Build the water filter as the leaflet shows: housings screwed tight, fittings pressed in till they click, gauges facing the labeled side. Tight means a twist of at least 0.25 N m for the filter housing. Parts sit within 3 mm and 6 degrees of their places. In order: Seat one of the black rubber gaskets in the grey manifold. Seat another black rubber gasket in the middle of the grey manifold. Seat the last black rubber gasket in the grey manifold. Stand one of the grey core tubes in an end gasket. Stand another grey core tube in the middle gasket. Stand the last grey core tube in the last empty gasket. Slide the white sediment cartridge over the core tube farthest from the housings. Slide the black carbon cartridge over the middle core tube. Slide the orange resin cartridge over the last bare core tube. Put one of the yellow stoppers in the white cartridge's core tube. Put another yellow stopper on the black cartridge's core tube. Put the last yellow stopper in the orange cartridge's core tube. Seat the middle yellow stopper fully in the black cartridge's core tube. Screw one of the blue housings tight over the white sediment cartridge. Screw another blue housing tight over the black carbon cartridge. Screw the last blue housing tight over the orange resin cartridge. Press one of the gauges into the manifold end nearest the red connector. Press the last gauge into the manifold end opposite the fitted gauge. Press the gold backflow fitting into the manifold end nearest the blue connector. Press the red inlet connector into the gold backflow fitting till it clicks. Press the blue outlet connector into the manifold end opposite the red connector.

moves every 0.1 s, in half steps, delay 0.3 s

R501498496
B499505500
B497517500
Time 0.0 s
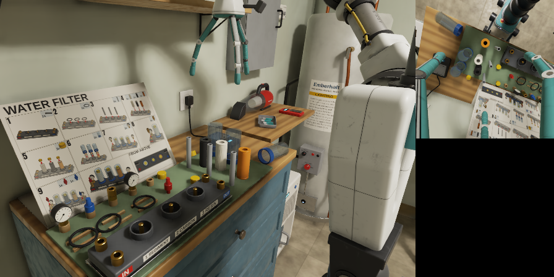C521 R514530443500600500430500428175t500404700i583548700m417548700e598471470

B494533500
B492547500
B490555500
B490556499
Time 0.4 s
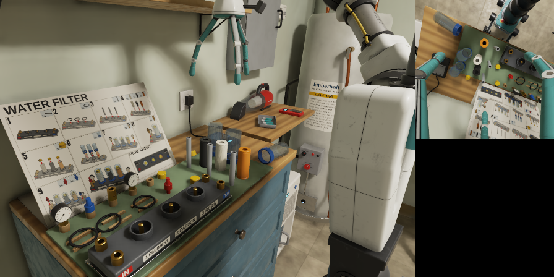C521 R513530441499600499430499428175t500404700i583548700m417548700e596471468

B491550499
B493538500
B496521500
hold
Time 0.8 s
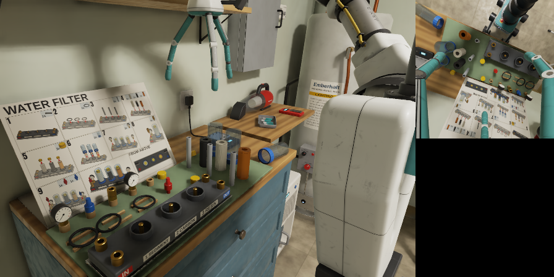C521 R498530419500600500430500428175t500404700i583548700m417548700e582471449

hold
hold
hold
hold
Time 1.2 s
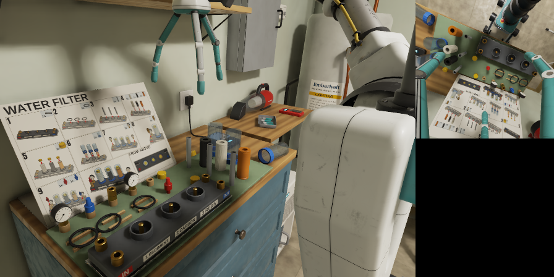C521 R494530413500600500430500429175t500404700i583548700m417548700e579472442

hold
hold
hold
hold
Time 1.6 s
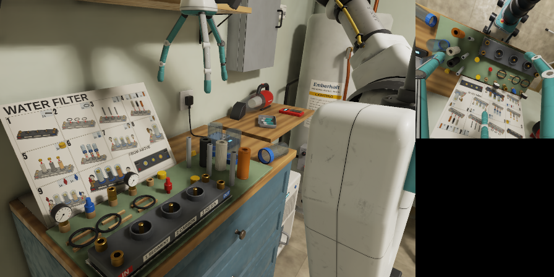C521 R496530415500600499430499429175t500404700i583548700m417548700e580472442

hold
hold
hold
hold
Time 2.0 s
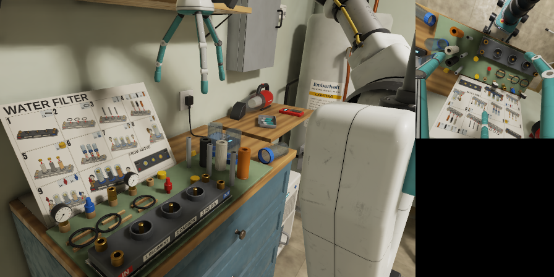C521 R495530414500600500430500429175t500404700i583548700m417548700e578471442

R485512483500480500500t500502500i498499500m502499500
R467528469500458500500t500508500i493496500m507496500
R445550449500426500500t500512500i490494500m510494500
R425566435502402500500t500511500i490495500m510495500
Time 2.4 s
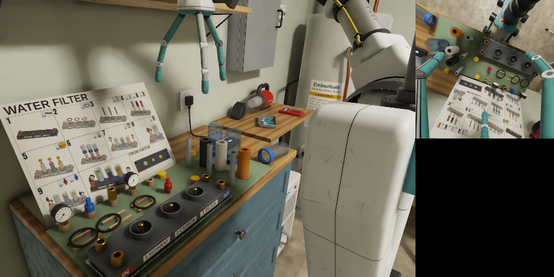C521 R495530414500600500430500428175t500404700i583548700m417548700e579471442

R415576425502386500500t500511500i491495500m509495500
R410580418500378500500t500511500i491495500m509495500
R410582418500376500500t500511500i491494500m509494500e387552486
R410582418500376502500t500511500i491494500m509494500e388556481
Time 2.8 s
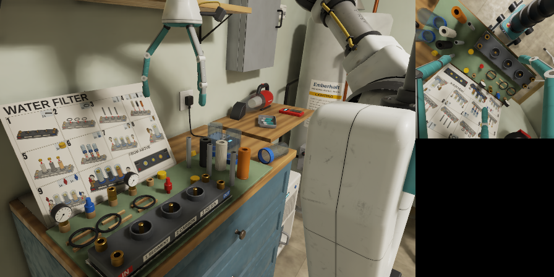C521 R486538407500600500464500407152t500418700i571541700m429541700e569475442

R410582418500376502500t500511500i490494500m509494500e389558473
R410584418500376502500t500511500i490495500m510495500e390566469
R408584417500376502500t500511500i490495500m510495500e391568461
R408584417500376502500t500511500i490494500m510495500e395570453
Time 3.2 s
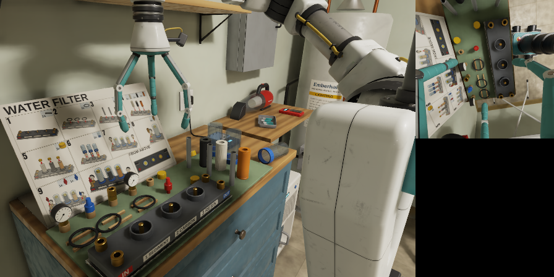C521 R472551395501600500531500405124t500433700i560534700m440534700e550482440

R410582418500376502500t500511500i490494500m510494500e398572446
R410582418500376502500t500500499i498499500m502498500e402574438
R410582418500376502500t500511499i486492499m514492499e409574434
R411580420500378502500t500503500i498499500m502499500e416572429
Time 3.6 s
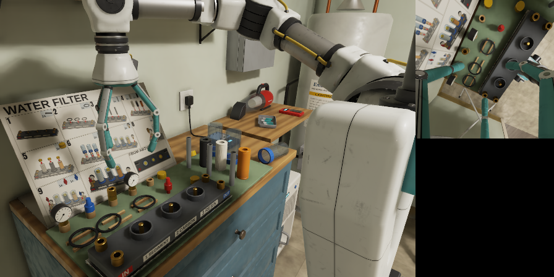C521 R457565382501600500584499446095t500447700i547527700m453527700e532492433

R422574428500392502500t500502501i498499500m502499500e430562432
R438566441500412502500t500499500i503501500m498501500
R458570462500442502500t500501500
R480576478500468502500
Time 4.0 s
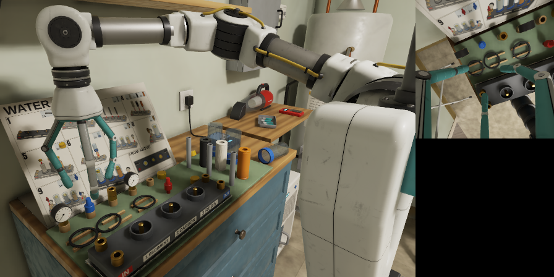C521 R442578370501600500599499511076t500455699i538522700m462522700e516504423

R494578491
R499570496
R500546498
R500524498
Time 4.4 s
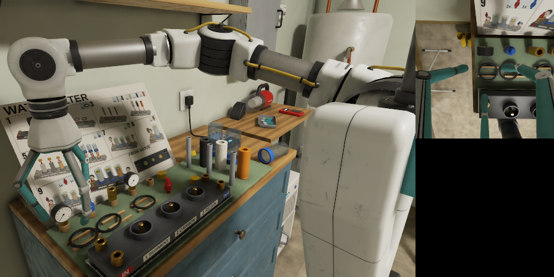C521 R435590364501600500591499542078t500455700i540522699m461523699e508512415

hold
hold
hold
hold
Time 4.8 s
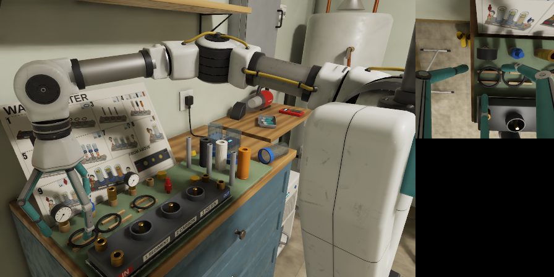C521 R435598364500600500590500543078t500455700i540522699m461523699e508517415

hold
hold
R501496496
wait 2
R499498494500518500500
R495498493500534500500
R495498493500536500500
hold
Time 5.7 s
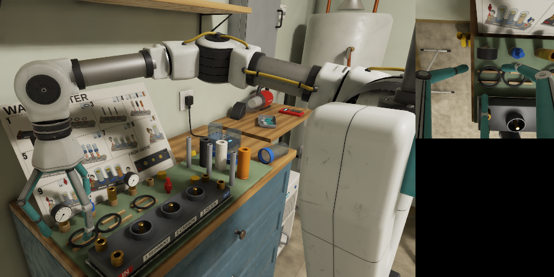C521 R435598363500600500590500543078t500455700i540522699m461523699e508517415

hold
hold
hold
R500514498
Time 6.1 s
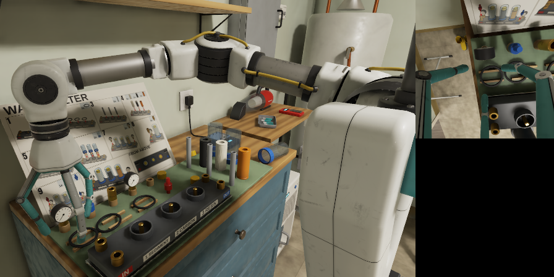C521 R434598363500600499596500528078t500455700i540522699m461523699e507517414

R500530498
R500542498
R500540498
R500528498
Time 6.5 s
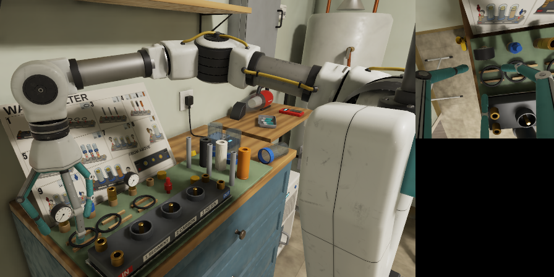C521 R434598363500600499596500527078t500455700i540522699m461523699e507517414

hold
hold
hold
hold
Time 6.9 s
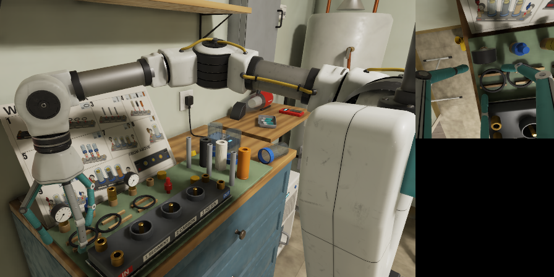C521 R434604363500600499596500527078t500455700i540522699m461523699e507520414

Rt500505500i495498500m504498500
hold
Rt500505500m504498500
Rt500502500i498499500
Rt500502500i498499500m502499500
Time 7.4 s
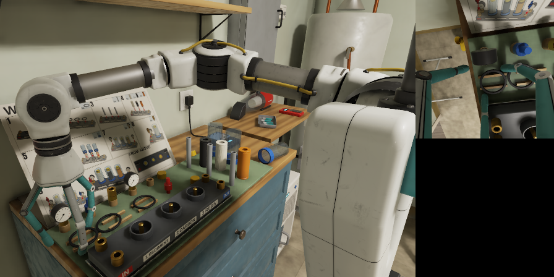C521 R434605363500600499596500527073t500458700i537521699m463522699e506521414

Ri498499500m502499500
Rt500501500i499499500m501499500
Rt500499500
R503488496t500499500
R507470497502502500500
R519448497500508500500
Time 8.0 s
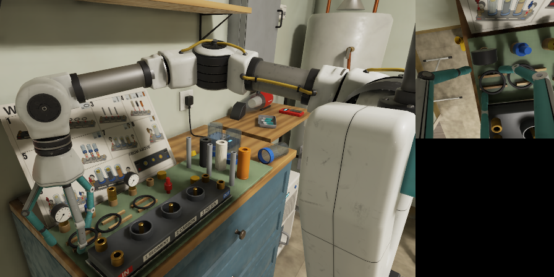C521 R434605363500600499596500527066t500461700i534520700m466520699e506521414

R535428499500516500500
R555424500500526500500
R573428502500534498500
R587446500500540498500m501500500
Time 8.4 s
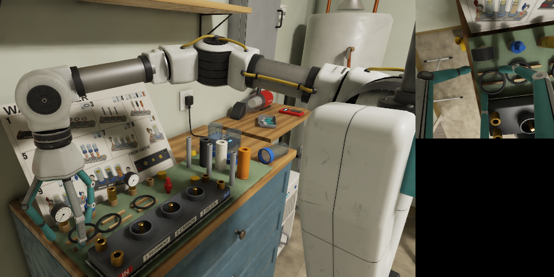C521 R436600363500600500597500525066t500461700i534519700m465520699e507519415

R598466500500544498500
R602486499500546498500
R602502499498546498500
R590514499498542498500
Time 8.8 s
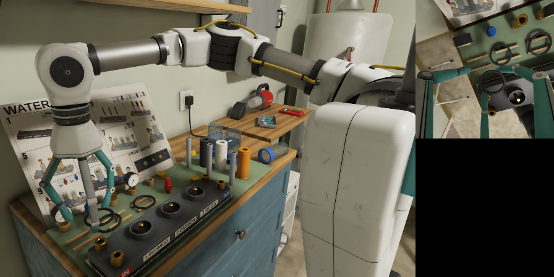C521 R447590363500600500600500507066t500461700i534519700m466520699e513510421

R569524501498532498500
R545524498500522498500
R523518498
hold
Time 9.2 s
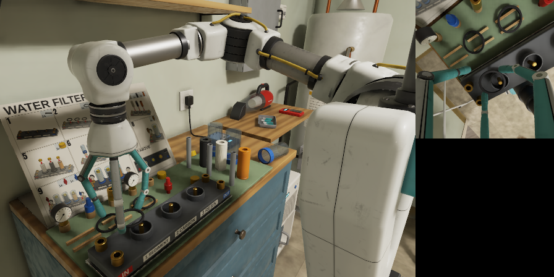C521 R462590363500600499598500482066t500461700i534519700m466520699e520506429

hold
hold
R501498496
hold
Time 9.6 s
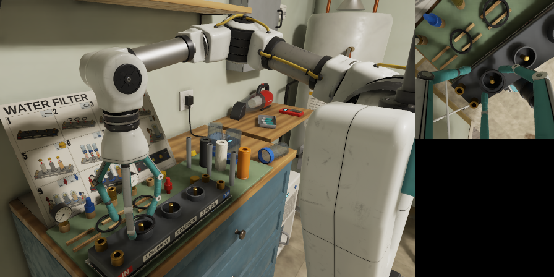C521 R466593363500600499597500475066t500461700i534519700m466520699e522507431

Ri499500500
hold
R499498496
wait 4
R500504498m502500500
R502508500
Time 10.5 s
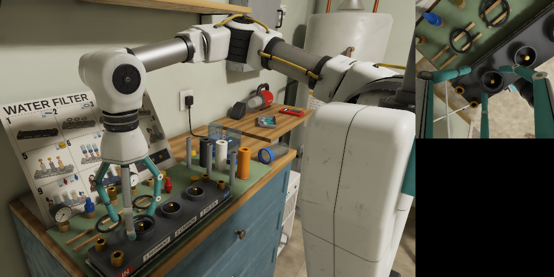C521 R466593363501600499597499475066t500461700i534519700m466520700e522507431

R502510500
R500508498i498500500
R500506498
R501506496
R500508498
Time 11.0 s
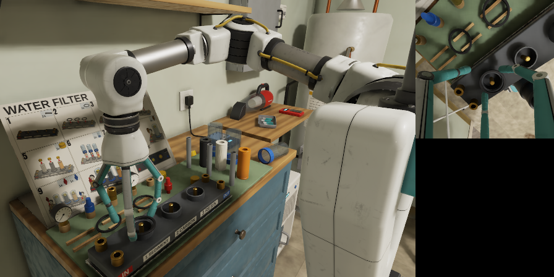C521 R467594364501600499597499475066t500461700i534519700m466520700e522507431

R500508498
R500508498
R501506496
R501504496
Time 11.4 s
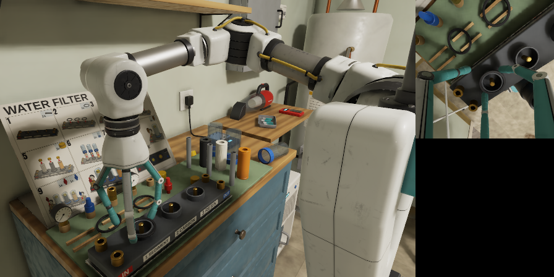C521 R467596363501600499597499475066t500461700i534520700m466520700e522508432

Rm502499500
hold
Ri498500499
hold
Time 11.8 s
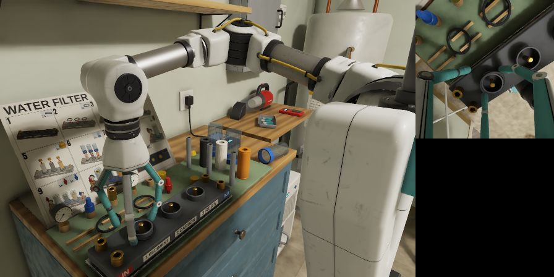C521 R467597363501600499597499475066t500461700i534519700m466520700e522509432

Rm501500500
R498498498
R500494498
R498490498
R498488498i498500500
R498490498
hold
Ri498499500m501499499
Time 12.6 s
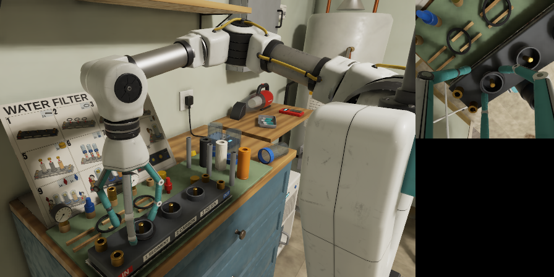C521 R467596363501600499597499475066t500461700i534520699m466519700e522509432

R498500498
R498502498i498499501
R498504498
R501506496i498499500m502499500
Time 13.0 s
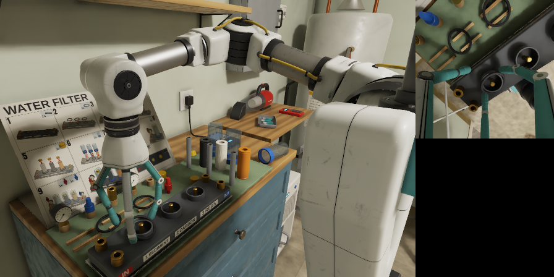C521 R466595364501600499597499475066t500461700i534520699m466520700e522508431

R501506496
R501506496i498499499e500500500
Re500500500
Ri498499500
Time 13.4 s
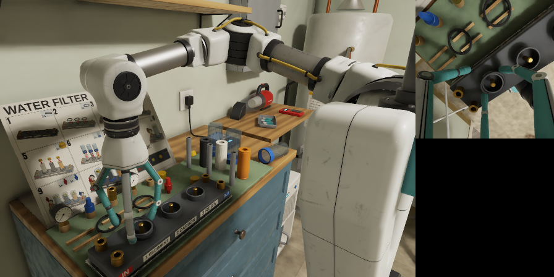C521 R466596364501600499597499475066t500461700i534520700m466520699e522508431

hold
hold
R500494498
R500490498i499500500
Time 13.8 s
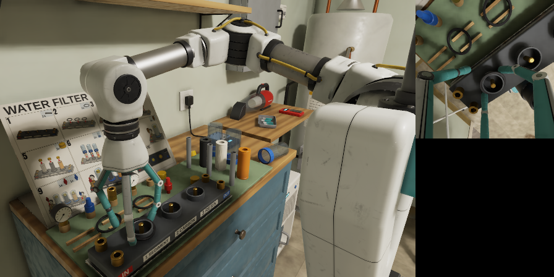C521 R466597363501600499597499475065t500461700i533519699m466519699e522508431

R500488498
R501490496m501500500
Ri500500499
R498500498i501500500
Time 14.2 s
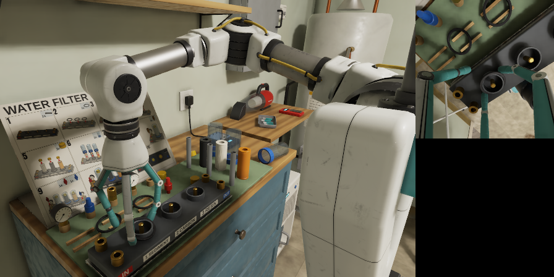C521 R466596364501600499597499475065t500461700i533519700m466519699e522508431

R498502498
R498504498m500501500
R498504498
R498506498m499500500
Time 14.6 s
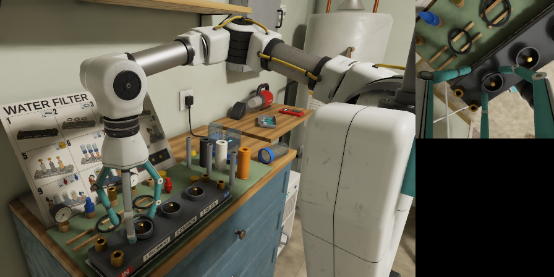C521 R466595363500600499597499475065t500461700i533519699m467519699e522508431

R498506498
R500506498
hold
hold
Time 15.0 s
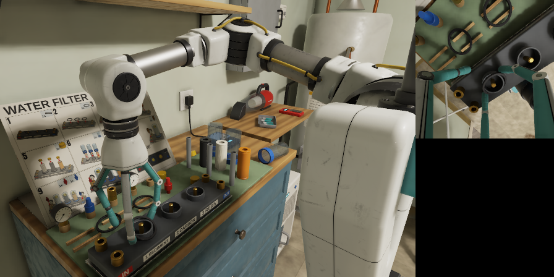C521 R466596364501600499597499475066t500461700i534519700m467520699e522508431

hold
Rt500497500i503502500m498502500
R498498498i504503500m497502500
R498494498i505503500
R501488496i504503500
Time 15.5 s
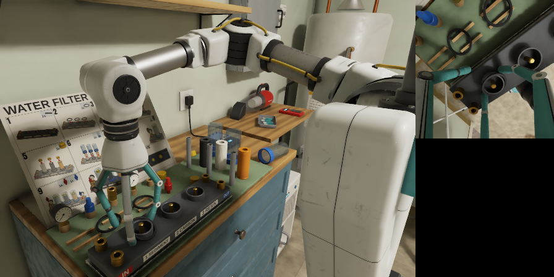C521 R466597364501600500597499475065t500461700i534519699m466519699e521508431

R511480494i501501500
R522472492i499500500
R531462490i499499500
R531458490i499499500
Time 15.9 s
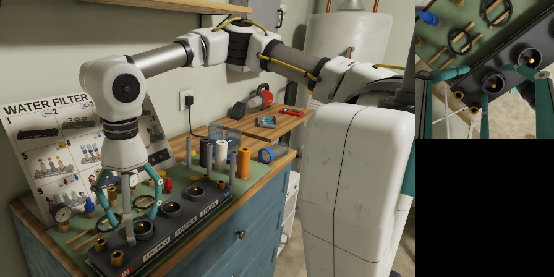C521 R466596364501600499597499475073t500458700i538522699m463521699e521508431

R522466490
hold
hold
hold
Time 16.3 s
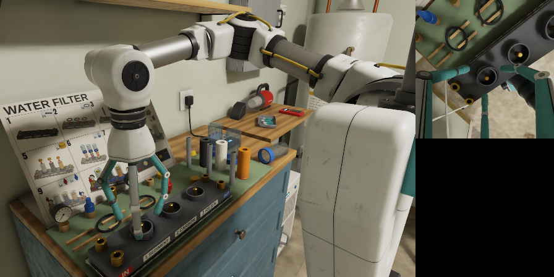C521 R470591363500600499597500475072t500458700i537522699m463521699e524505432

hold
Rt500506500i495497500m505497500
Rt500511500i490494500m509494500
Rt500512500i490494500m510494500
Rt500512500i490494500m510494500
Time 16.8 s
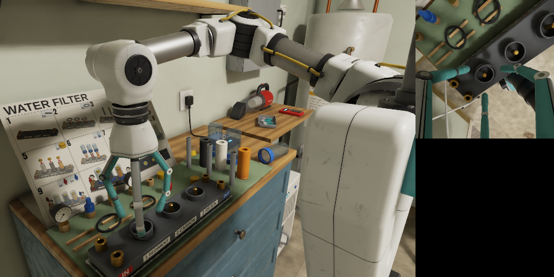C521 R471589362500600499597499475072t500458700i537521699m463521699e524504432

Rt500512500i490494500m510494500
Rt500512500i490494500m510494500
Rt500511500i490494500m510494500
Rt500505500i496498500m504498500
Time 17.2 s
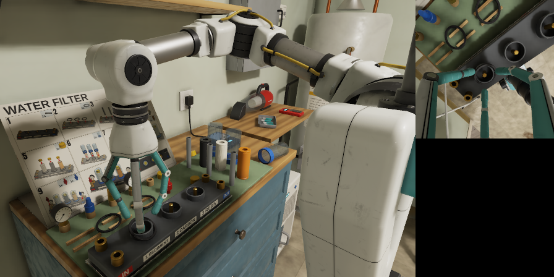C521 R471589362501600499597499475046t500472700i526515699m474515699e524504432

Rt500504500i496498500m504498500
Rt500502499
Ri498499499
Ri499500500
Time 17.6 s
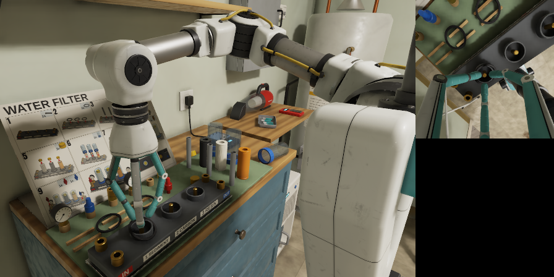C521 R471589362501600499597499475019t500486700i514508699m486508699e524504432

Rt500501500i499499499
Ri499499500m501500500
hold
Rt500499501i500500501m501499500
Rt500500501i499500500m501499500
Rt500499500
R501500496i499500500
R500508498t500499500
R500516498
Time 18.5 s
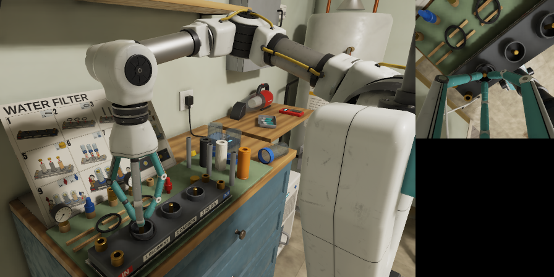C521 R471589362501600499597499475012t500488700i511507699m489506699e524504432

R500520498
R501520496
R501514496
hold
hold
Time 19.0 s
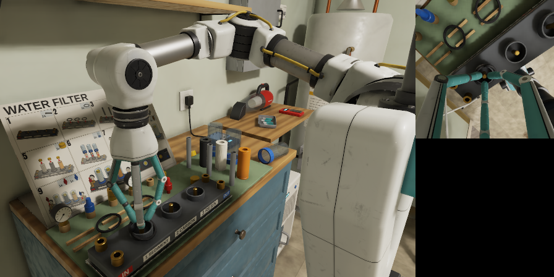C521 R471591362501600499597499475013t500487700i511507699m489506699e524505432

hold
hold
Rt500494500i505503500m495503500
Rt500489500i510505500m490506500
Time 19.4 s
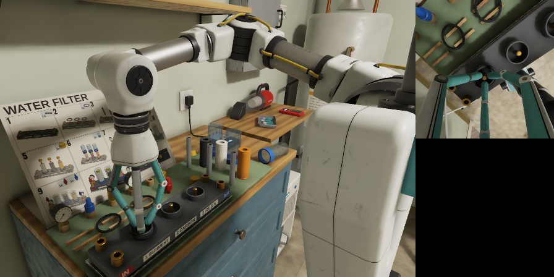C521 R471593362501600499597499475013t500487700i511507699m489506699e524506432

Rt500485500i514508500m486508500
Rt500488500i512507500m488507500
Rt500487501i510506501m491505501
Rt500496500i504502500m497502500
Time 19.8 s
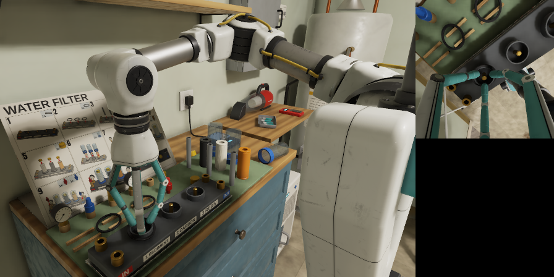C521 R471593362501600499597499475026t500480699i517510699m483510699e524506432

Ri501500500
hold
Rt500501500
hold
R498502498
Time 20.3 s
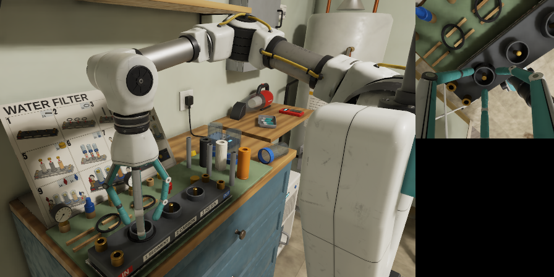C521 R471593362501600499597499475051t500468700i528516699m473516699e524506432

R498506498
R500512498
R501516496
R501514496
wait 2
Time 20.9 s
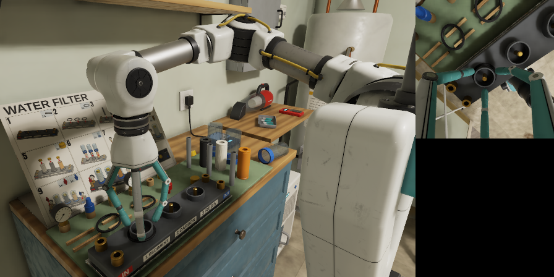C521 R471595362501600499597499475050t500469700i528516699m473516699e523506432

R500500498
hold
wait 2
Rt500497500i502501500m497502500
Rt500491500i507504500m492504500
